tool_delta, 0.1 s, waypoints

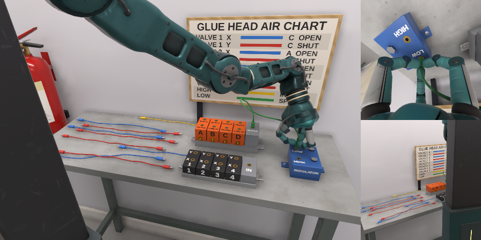R 352 468 649, 15 99 7, -23 -4 97, 7, tips 0 -11 136, 11 7 136, -10 6 136. Base. Camera 534, -3 48 87, 100 5 0

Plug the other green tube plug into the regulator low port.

R501500513500500500493t500512491i482490486m516490486 B500500500
